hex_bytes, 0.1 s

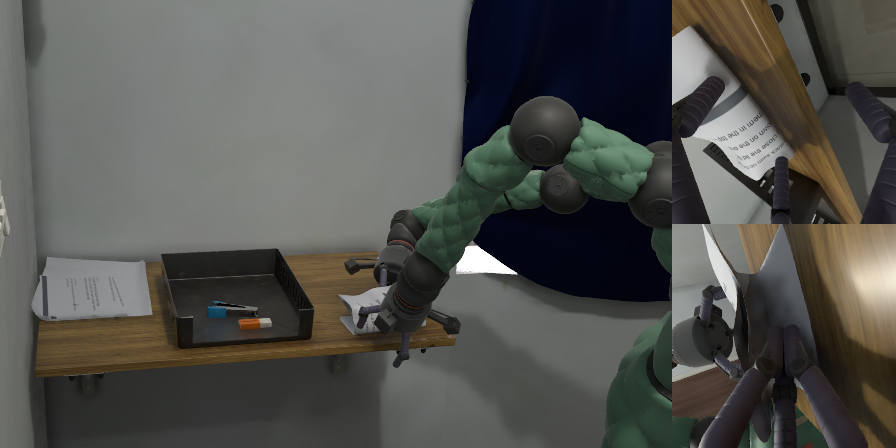R 123 723 1720, -24 45 -86, -37 78 51, 2. L 131 739 1625, -19 79 59, 24 62 -75, 102. Camera 1591, 1 30 95, 100 -4 0

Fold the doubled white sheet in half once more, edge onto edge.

800800800800800800FFF7FE7F780E800800800000
